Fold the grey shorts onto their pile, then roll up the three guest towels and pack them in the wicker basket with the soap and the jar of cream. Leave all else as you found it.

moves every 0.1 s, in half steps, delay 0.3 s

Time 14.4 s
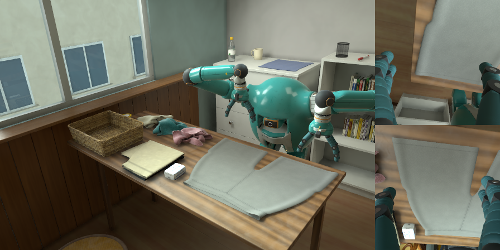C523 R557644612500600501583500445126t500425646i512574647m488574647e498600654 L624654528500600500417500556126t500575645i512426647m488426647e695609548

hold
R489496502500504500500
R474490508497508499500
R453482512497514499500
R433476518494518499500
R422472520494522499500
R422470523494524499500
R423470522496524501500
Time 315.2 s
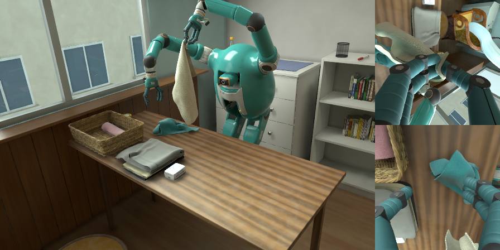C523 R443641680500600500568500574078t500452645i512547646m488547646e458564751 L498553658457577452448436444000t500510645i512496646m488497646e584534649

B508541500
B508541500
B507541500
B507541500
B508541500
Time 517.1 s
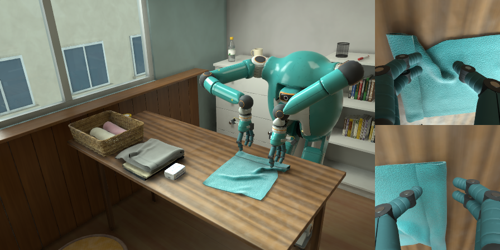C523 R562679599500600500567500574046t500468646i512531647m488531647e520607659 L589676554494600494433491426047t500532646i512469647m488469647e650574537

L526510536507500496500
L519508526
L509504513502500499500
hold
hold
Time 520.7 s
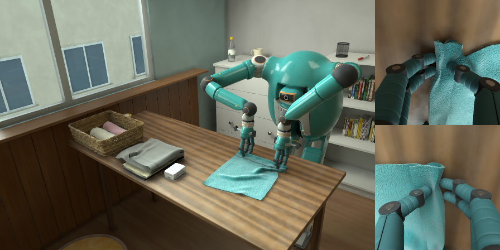C523 R563689597491599490566513574013t500483645i512511647m488516646e521614658 L596688564492599491433488427013t500522644i512492647m488492647e645578539

Ri500494499m500495500 L499508496i500501500m500502499
Rt500499500i500493499m500495500 Lt500496500i500503498m500505498
Rm500494500 Lt500492498i500506496m500508496
Rm500495500 Lt500490498i500508496m500509496
Rm500494500 Lm500508496
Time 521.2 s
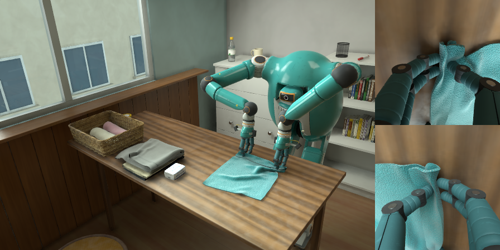C523 R562689597490599488566515574007t500485646i512506647m488511647e521614659 L596689563490599489433485427009t500523644i512496647m488497647e645578539

Ri500496499m500494500
Rm500494499
Rt500505498i500496498m500497498 Lm500507497
Rt500509497i500492497m500495497 Lt500492498
Rt500513495i500489495m500493496
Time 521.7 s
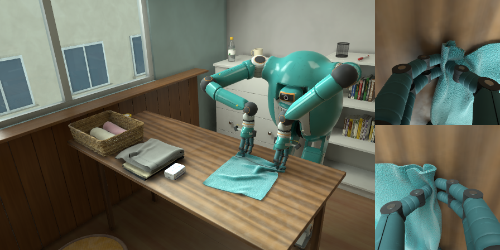C523 R562689597490599488566516574004t500483646i512504648m488504647e521614659 L596689563489599489433485427004t500521644i512499645m488500646e645578539

Rt500513495
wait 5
R498494501 L502494499
R501484504 L506484501
R511484517502500499500 L517484515503500498500i500506498
R524490530503502498500 L528490532505500497500t500492498
R532494538505502497500 L535494542504500495500i500507497
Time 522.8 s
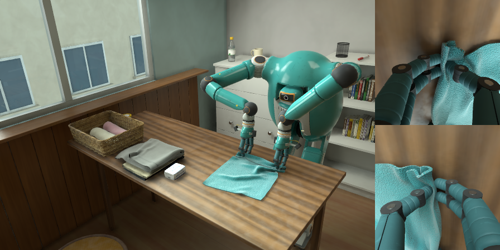C523 R562688597490599488566515574001t500484645i512503647m488503646e521613659 L596687563490599489433485427003t500520644i512499645m488500646e646576538

R534496537507500496500 L537494542504498495500m500508497e498490504
R532496538507500496500 L536496541504498495500t500492497e494488506
R534496537505500497500 L536496541504500495500i500508497
R532496538505500497500 L535496542506500494500t500491497
R530496535507500493500 L532496538507500493500
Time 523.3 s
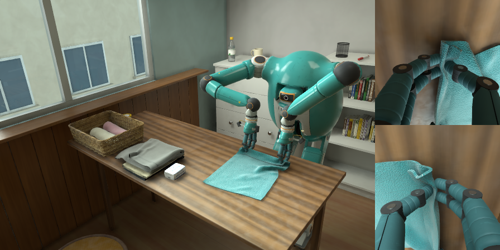C523 R569686605492599492567511574001t500485645i512503647m488503646e521613660 L604685572493599492434489426002t500519645i512499646m488501646e646574539

R514494517516500487500 L517494518516500487500
R499492498525500479500 L498490497523500480500
R490490488528502474500 L488488486528500477500
R488490486528502474500 L488490486528500477500
R488490486528500477500 L488490489528500477500
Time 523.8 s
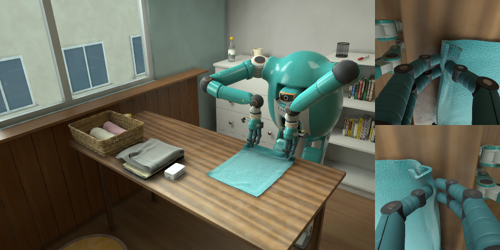C523 R576684613500600501567499574001t500485645i512503647m488503646e520613660 L612683580502600501433502426002t500520645i512500646m488501647e648574538

R490492488525500479500 L488490486526500478500i500508496
R488492489525500479500 L488492486525500479500
R488494489525500479500 L488494486525500479500
R490494488525500479500 L490494488523500477500
R488496486523500477500e515510471 L488494486523500477500
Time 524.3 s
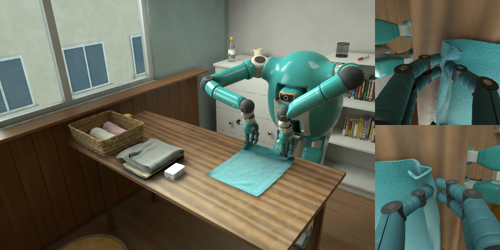C523 R574681610522594525564466569001t500486645i512504648m488504646e522613657 L609680577523594525437534430002t500519644i512499647m488501647e650582535

R485500484523500477500 L486498483526500478500
R482504480526500478500 L483504478526500478500
R481506479528500477500 L480506477525500476500
R481508479525500479500 L480508477523500477500
R482510483 L482510480
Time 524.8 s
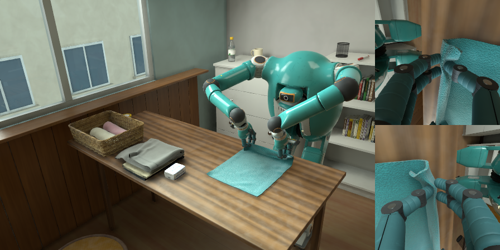C523 R570679606541580545554439559001t500486645i512503648m488504647e526617648 L606678574541579546447561441002t500519644i512499647m488501647e644594536

R485512484500500500500 L485514484500500500500
R486514485496500505500 L487514484494500506500
R488514486494500506500 L489514483493500504500
R492510491 L492510488
R495504496 L498504497498500501500
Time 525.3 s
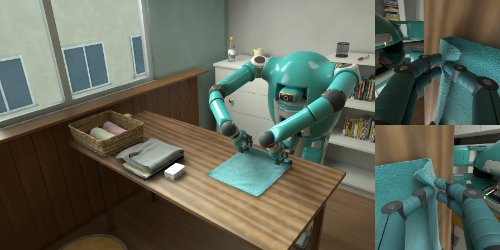C523 R566681601549568554546427550001t500486645i512503648m488505647e532621641 L601680569549568554455573450001t500518644i512499647m488501647e638604541

hold
hold
R502498499488500510500i500490495 L497500499488500510500m500507496e507470493
R503498498475500521500t500503498i500499497m500500498 L493500497475500521500t500497499i500499498m500498498
R501496497470498524500t500491500i500515499m500515500 L493498497472500526500t500506500i500482500m500481500
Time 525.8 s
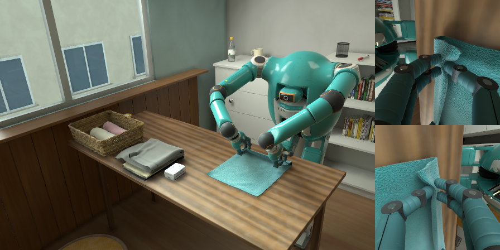C523 R564683600548570553548429552001t500486645i512503648m488505647e533621640 L600682567548570553453571448001t500518644i512499647m488501647e637604541

R499500498470500524500t500483501i500526499m500525500e472470530 L496502498472500526500t500513501i500477500m500471500
R498500497472500526500t500482501i500525500m500524500 L497500495472500526500t500514502i500473501m500473501
R498500497473500525500m500515500 L495500496473500525500t500509501
R499502498472500523500t500495500 L496502498473500525500i500490500
R499502498474500522500t500499500 L499502498474500522500
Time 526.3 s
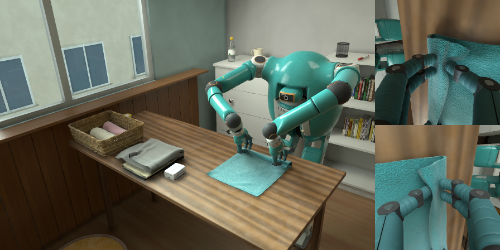C523 R564683599532588535559453565028t500475645i512520647m488521647e525614649 L598682566532588535441548435027t500526645i512483646m488481647e643590537

R499502498477500520500 L499502498477500520500
R498500497479500516500 L499502498480500518500
R498498497483500514500 L499498498484500515500
R498494497486500512500 L497494499486500512500
R498492497488500510500 L496492498488500510500
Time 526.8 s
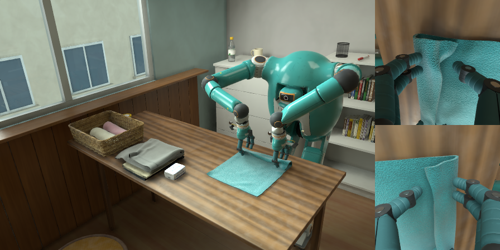C523 R563684598512598513566482573046t500468645i512531646m488531646e522611655 L597683565512598513434518427046t500532645i512469647m488469647e647580537

R496492498489500509500 L498492497489500509500
R495490496493500507500 L498490497493500507500
R498488497496500505500 L498488497495500503500
R500480500 L503480501497500502500
R504474507 L506474506e506476506
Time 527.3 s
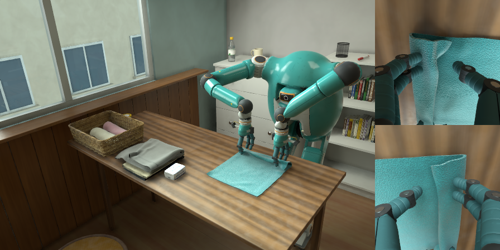C523 R562682597502600501567498574046t500468645i512531646m488531646e521609657 L596682564501600502433502426046t500532645i512469647m488469647e647574539

R510478512e497482502 L510480512e504478507
R514490515500500500500 L513490516
R518498520 L518496520
R520502523 L520500523
R513500516 L513500516
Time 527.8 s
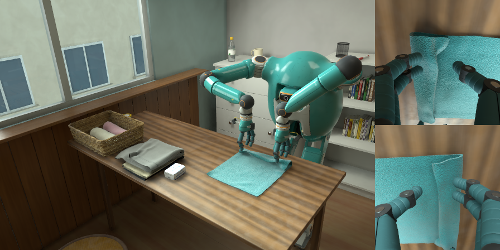C523 R563677598500600500567500574046t500468645i512531646m488531646e520605657 L597677565499600500433500426046t500532645i512469647m488469647e649569540

hold
hold
hold
R504506502498500501500i500499500 L502506506t500499500
R509512506 L505512511
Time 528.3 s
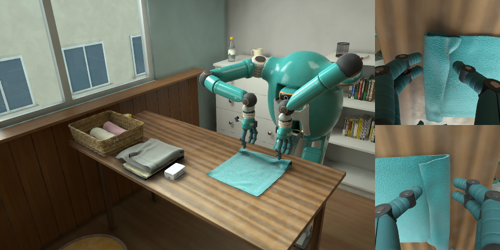C523 R567677602500600500567500574046t500468645i512531646m488531646e520605658 L600677568499600500433499426046t500532645i512469647m488469647e649568540

R511520510497500502500 L505520516498500501500
R511524510495500503500 L505524516497500502500
R510528508 L505526511497500502500
R505528504498500501500 L502528506497500502500
R501530502498500501500 L502530503
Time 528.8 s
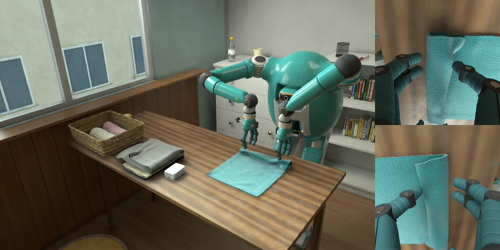C523 R568680603498600498567502574046t500468645i512530646m488531646e520608658 L601680571499600499433499426045t500532645i512469647m488469647e646569541

R500530500 L501530502
R500524500 L500524500
R500518500 L500518500
R501512502
L501510502t500501501
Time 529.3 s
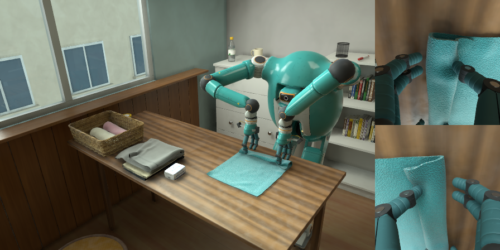C523 R569688603497600497567504574046t500468645i512530646m488531646e521612658 L602687572498600497433496426045t500531645i512469647m488469647e643574541

Lt500502501e496502501
Rt500501501
hold
hold
R500510500t500503501i500496500m500496500 L502512499t500498501i500504500m500505499
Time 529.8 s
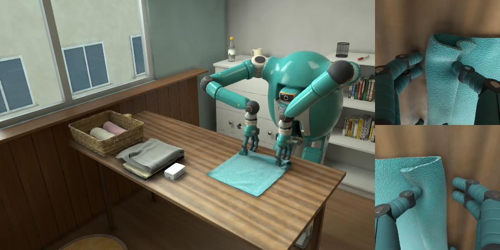C523 R569689603497600496567505574045t500468645i512530646m488530646e521613658 L601688572497600496433495426044t500530645i512469647m488469647e642574541

R500514500503500498500t500504500i500495500m500495500 L502516499t500497501i500505500m500506500
R497514499t500505500 L501516497t500497501i500505500m500506500
Rt500499500i500495500m500495500 Lt500497501i500505500m500505500
R497514499t500499500i500496500m500495500 L502514499t500502501i500505500m500506500
Ri500496500 L502514499i500505500m500506500
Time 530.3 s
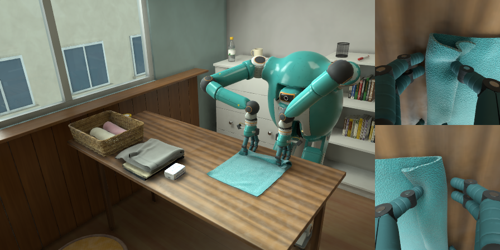C523 R569689603497600496567505574040t500470645i512526646m488528646e521613658 L601688571496600495433494426037t500528645i512473647m488474647e642574541

R496512498503500501500i500496500m500496500 L502516499503502498500i500505500m500505500
Rt500498501i500496500m500496500 L502514499i500505500m500506500
R495512496i500496500m500496500 L499514498503500498500i500505500m500506500
R495512496500500500500i500496500 Li500505500m500506500
R495512496i500496500m500496500 L499514498502500499500i500505500m500506500
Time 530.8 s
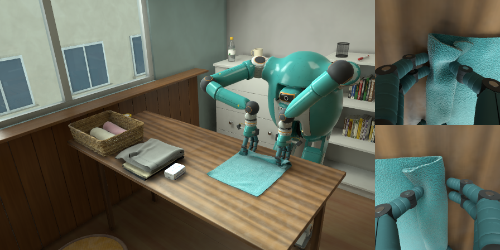C523 R569689603496600496567505574035t500471644i512520646m488525646e521613658 L601688571495600495433494426028t500526644i512480647m488482647e642574541

R495512496500500500500i500496500m500496500 L498514497i500505500m500506500
Ri500496500 Li500505500m500507499
R494512494501500502500i500496501m500496501 L498514497i500505500m500507499
R494512494499500503500i500496501 L498514497502500499500i500506500m500507499
R492512496i500495500m500496501 L497512495500500500500i500506499m500506499
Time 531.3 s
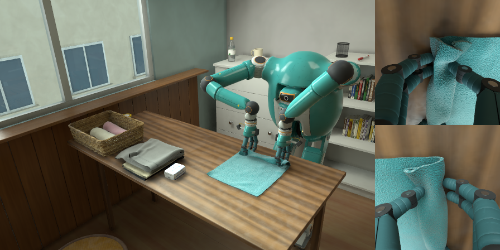C523 R568689602496600495567506574028t500472644i512515646m488521646e521613658 L600688571495600495433493426019t500524643i512487647m488489647e642575541

R492512496498500501500i500494500m500496501 L498512494i500506500m500506500
Ri500494499m500495500 L498512494499502498500i500506500m500506500
R492512496499500503500i500494499m500495500 L498512494498500501500i500505500
R492512496498500504500i500494499m500495500 L498512494498500501500i500506499
R493512497i500495500 Lt500499501i500504498m500505498
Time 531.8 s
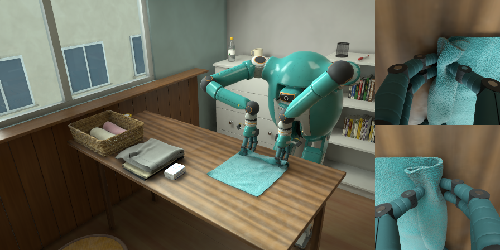C523 R568689601495600493567509574024t500472644i512509647m488516646e521613658 L600689570494600494433491426013t500525643i512494647m488496647e642575541

Ri500495500m500496501 Lt500494500i500506497m500507496
Ri500495500 Lt500491499i500508496m500510495
Rm500496501
Rm500495500
Rm500495500 Lt500492499
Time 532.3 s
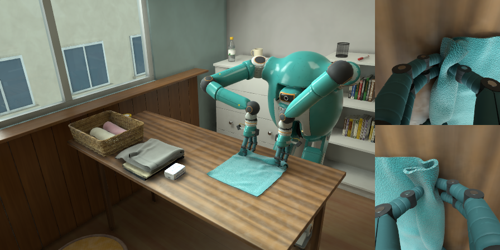C523 R567689601493599492566511574020t500470644i512503647m488511646e521613658 L599689570492599492433489427008t500523644i512498646m488498647e642575541

Rm500495500
Rm500495500
Rm500495500 Li500507497m500510496
Rm500495500 Lt500492498
Rt500501500i500497498m500499499
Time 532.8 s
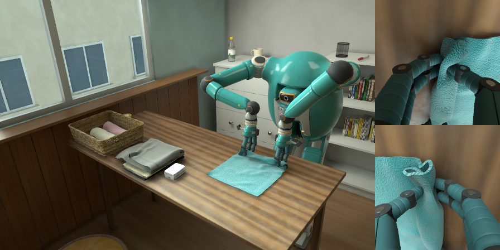C523 R567689601493599492566511574016t500470644i512501647m488505647e521613658 L599689570492599492433489427007t500523644i512498646m488498647e642575541

Rt500506500i500494498m500496498 Li500508496
Rt500510499i500491496m500494497
Rt500509499m500493497
Rt500509499
Rt500509498
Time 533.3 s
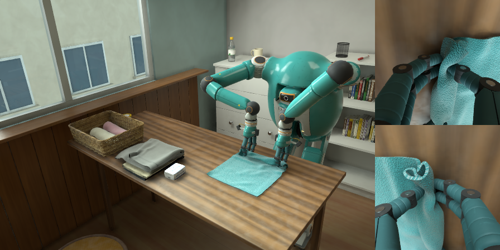C523 R567690601492599491566512574011t500472644i512498646m488502646e521613658 L599689569492599492433489427007t500522644i512499646m488499647e642575541

hold
Rm500493497
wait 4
R498496504 L502498499
R501484504 L503484501
R509484513503502498500 L511484510i500507497e503482505
R517490522503502498500 L519490518502500496500
R523496528503500498500 L524494525
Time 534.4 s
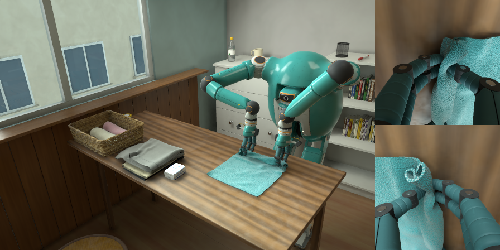C523 R567688601493599492566511574008t500473644i512497645m488500645e521612658 L599687570493599492433490426005t500522644i512500646m488500647e642573541

R525498527505500497500 L523496528502500496500i500506497
R525496527 L522496526503500498500
R525496527503500498500t500508498 L522496526503500498500
R523496528503500498500 L524496525
R521496525504502495500 L521496522504500495500e498492504
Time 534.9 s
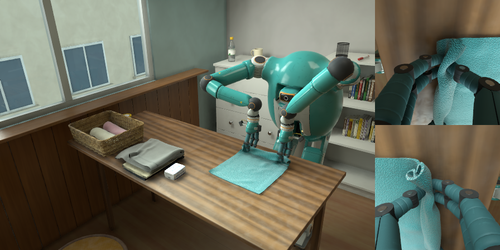C523 R573686607494600495567508574007t500474644i512497645m488499645e521612658 L605685576495600494433492426003t500521644i512501645m488501646e643571542

R509494511514502488500 L508494509513498487500t500493498
R496490498525500479500 L494490494522498479500
R490488488528500474500 L487490487528500477500
R490488488528500474500 L490492488528500477500t500493498
R490490488525500476500 L490492488528500477500
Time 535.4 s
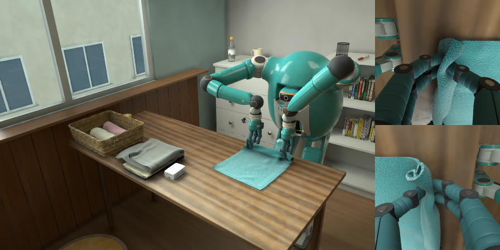C523 R576684612503600505568494574007t500474644i512497646m488500645e521611658 L608683579504600503433505426003t500521644i512501645m488501646e644570542

R490490488526500478500m500494497e506498484 L490492488526500478500
R488492489525500479500 L490492488525500479500
R488492486525500479500 L488494486525500479500
R488494489525500479500 L488494486526500478500
R488494486525500479500 L488496486525500476500
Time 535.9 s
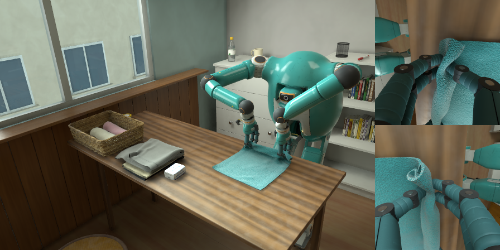C523 R574680609525593528563462568007t500475644i512497646m488500646e522611655 L606680577525593527438537431003t500521644i512501646m488501647e647580537

R485498484526500478500 L486500483523500477500
R482502480528500477500 L482504480526500478500
R480506480525500476500 L480506477526500478500
R480506480523500480500t500507499 L481508479523500480500
R483510482514500488500 L485510481511500488500
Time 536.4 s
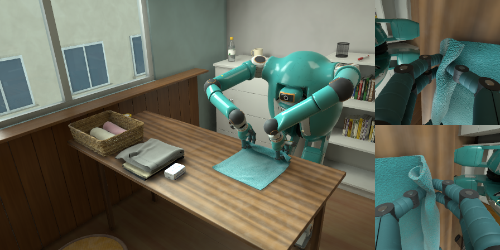C523 R571679605543576548552435556006t500475644i512498646m488500646e527616647 L603678573543577547449564443003t500520644i512500646m488501647e641594538

R487512484502500499500 L486512483501500497500
R487514487496500505500m500493497 L487514484495500503500
R487514487494500506500 L488516486493500504500
R492510491t500507498 L493510490
hold
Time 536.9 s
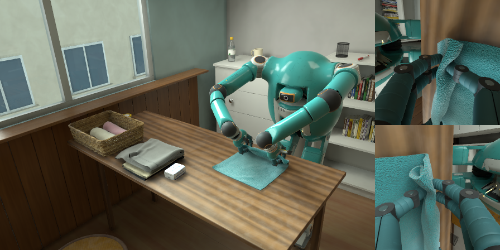C523 R566681600549568554546426550006t500476644i512498646m488501646e533620640 L598681568549568554454573449003t500520644i512500646m488501647e635604543

hold
L500500500
R500500500497500502500 L499500498499500503500i500506497m500507496
R498498497488500510500t500504499i500503499m500502499e484480513 L496498498489500512500t500498500i500498499m500498498
R498496494477500520500t500497501i500520501m500518501 L492496496478500521500t500506501i500481501m500481500
R497496492470500524500t500493501i500524500m500524500 L492496496473500525500t500511502i500476501m500471500
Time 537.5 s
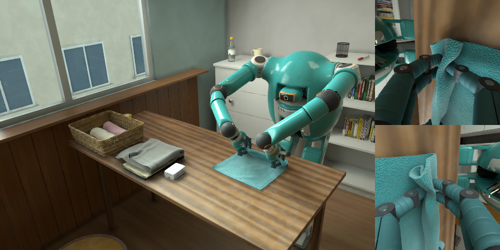C523 R565682599548570553547428551006t500476644i512498646m488501646e533620640 L597682567548570553454572448003t500520644i512500646m488501647e634604543

R497502495470500524500t500491501i500530500m500528500 L495502496472500526500t500512502i500474501m500474501e526438485
R494504494472500526500t500494501i500519500m500518500 L496502498472500526500t500507501i500482500m500482500
R496504493472500526500m500509500 L496502498472500526500m500492500
R496504493470500524500 L498502497473500525500
R495504496474500522500e485478522 L499502498474500522500
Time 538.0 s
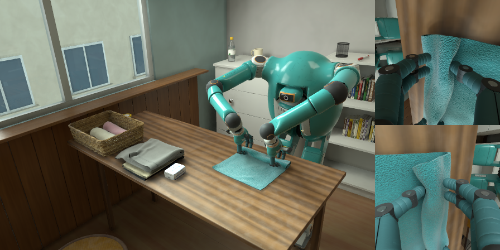C523 R564683597533587536559451565039t500469645i512525646m488526647e526613647 L595682565532588536441548435038t500531646i512476647m488474647e640590539

R498504497477500520500 L499502498477500520500
R498502497479500519500 L498502497480500518500
R498500497481500515500 L499498498484500515500
R498494497484500513500 L497494499486500512500
R496492498488500510500 L496492498488500510500
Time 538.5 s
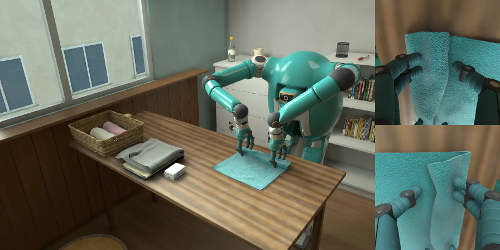C523 R563684596512598513566482573046t500468646i512531646m488531647e523609653 L594683564512598514434518427046t500532646i512469646m488469647e644578539

R497492499491500508500 L498492497489500509500
R499492498493500507500 L498490497493500507500
R502488499494500506500 L500488500495500503500
R505480504 L505480504497500502500
R505474508 L508474509
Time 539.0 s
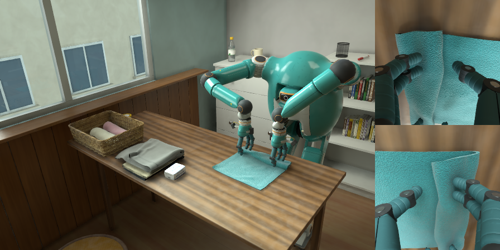C523 R562682595502600501567498574046t500468646i512531646m488531647e521607655 L593682563501600502433502426046t500532646i512469646m488469647e644572541

R508480512 L510480512
R512492514 L513490516
R517498518 L518498520
R518500520 L519500521
R513500513 L513500516
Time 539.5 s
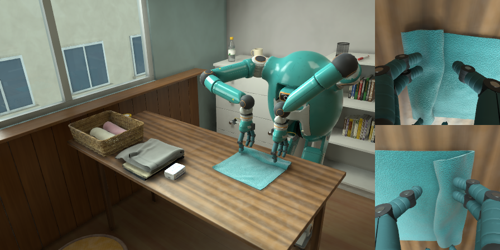C523 R563678597500600500567501574046t500468646i512531646m488531647e521604656 L595677565499600500433499426046t500532646i512469646m488469647e646567542

hold
R500500500
hold
R501500502t500501500 L501502502t500499500m500501500
R507504507t500505499i500497500m500497500 L507504507t500496499i500503499m500503499
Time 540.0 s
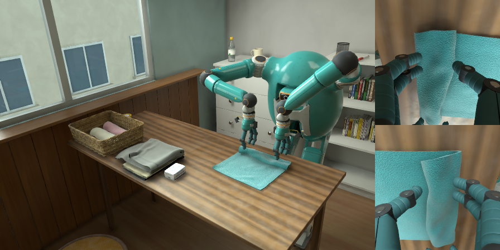C523 R566677600500600500567501574046t500468646i512531646m488531647e520604657 L598677569499600500433499426046t500532646i512469646m488469647e646566542

R513508516498500501500t500501500i500500501m500499500 L514508515498498501500t500499500i500500501m500501500
R519514521495500503500t500505499i500497500m500496500 L519512521497498502500i500501500e485488514
R522518526495500503500t500499500i500499500m500501500 L521518525495500503500e481492515
R519522521495500503500m500501500 L519524521495500503500i500501500e490512499
R512528514498500504500i500501500m500501500 L514530515497500502500e495530489
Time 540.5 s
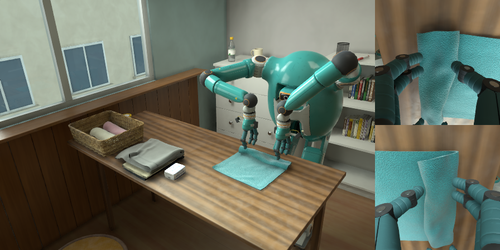C523 R568679602499600499567502574042t500470645i512530647m488529647e520605657 L600678571499600499433499425043t500530645i512470647m488471646e644565544

R505528504 L505528504e495528492
R504534502 L501532502
R501532502 L500530500
R498522501 L500522500
R498512501
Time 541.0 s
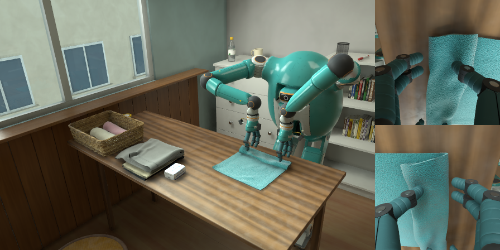C523 R572686606496600496567506574043t500470645i512530647m488529647e521610657 L603685574496600496433495426043t500531646i512470647m488470647e641571543

R500508500500500500500 L501508502500500500500
hold
hold
R498510501t500502501i500496500m500496500 L499510498t500497501i500504500m500504500
R497512499503498498500t500503501i500495500m500495500 L497512499504502499500t500496501i500505500m500505500
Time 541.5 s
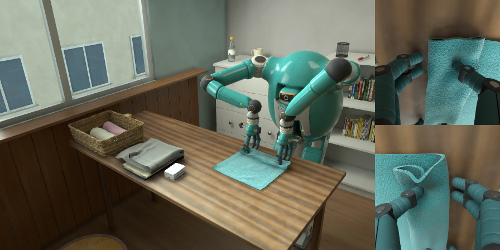C523 R572689605495600495567507574042t500470645i512530647m488529647e521612657 L603688574496600495433493426043t500530645i512470647m488470647e640573543

R497512499t500503501i500495500m500495500 L497512499t500496501i500505500m500505500
R497512499t500504501i500495500m500495500 Lt500499500i500505500m500505500
R497512499502500499500t500499501i500495500m500495500 L498512501502500499500t500501500i500505500m500505500
Ri500495500m500495500 Li500505500m500505500
R500512500i500495500m500495500 L500510500i500505500m500505500
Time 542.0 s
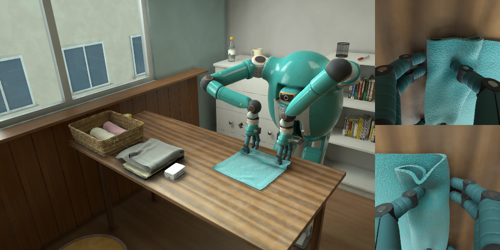C523 R571689605495600495567507574035t500473645i512525647m488525647e521612657 L603688574495600495433493426035t500527645i512475647m488475647e641573543

Rt500497501i500495500m500495500 L497510499503502498500t500502501i500505500m500505500
R497512499502500499500i500495500m500495500 L496510498502502499500i500505500m500505500
R496512498i500494500m500495500 Li500505500m500505500
Ri500494500m500495500 Li500505500m500505500
R496512498502500499500i500494500m500495500 L496510498502500499500i500505500m500505500
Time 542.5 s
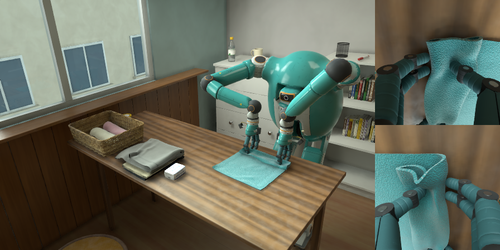C523 R571689605494600494567508574027t500474644i512519647m488518647e521612657 L602688573494600494433492426028t500527644i512482647m488482647e640573543

R496512498i500494500m500494500 Li500506500m500505500
R495512496500498500500i500494500m500494500 L496510498500502500500t500504502i500506500m500506500
Ri500494500m500494500 L497508495i500506500m500506500
R495510496500500500500i500494499m500494499 L497508495500500500500i500506500m500506500
Ri500494499m500494499 L497510495500500500500i500506500m500506500
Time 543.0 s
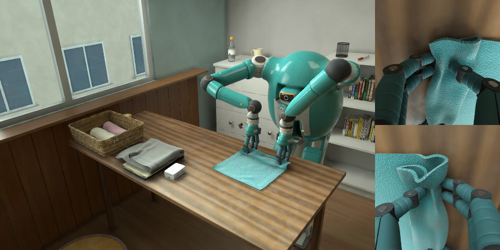C523 R571689604494600493567510574020t500475644i512511647m488512647e521612657 L602689573493600493434490426019t500525644i512489647m488489647e640573543

R495510496500500500500i500494499m500493499 L498508497500500500500i500506499m500507499
R495510496498500501500i500495500 L497508495498500501500t500501501i500503498m500503498
R493510497i500495500m500494500 Lt500496500i500505497m500506497
Rt500501501i500498499m500498499 Lt500491498i500507496m500507496
Rt500506499i500495497m500495497 L501508497502500499500t500491498i500507497m500508496
